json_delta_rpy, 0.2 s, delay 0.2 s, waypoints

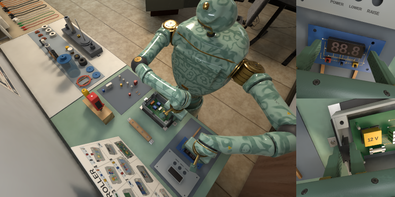R 434 94 916, -1 0 -100, 1 -100 0, 15. L 514 284 904, 0 1 -100, 0 -100 -1, 86. Base. Camera 739 198 1616, -36 -35 -86, -70 72 0

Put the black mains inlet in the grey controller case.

{"right": {"position": {"x": -0.5, "y": 0.0, "z": -0.1}, "rotation": {"roll": -0.4, "pitch": 0.0, "yaw": -0.3}, "grip": 0.00}, "left": {"position": {"x": 0.0, "y": -0.6, "z": 1.0}, "rotation": {"roll": -0.3, "pitch": 0.1, "yaw": 0.1}}, "base": {"forward": 0.2, "left": 0.2, "turn_left": -0.1}}
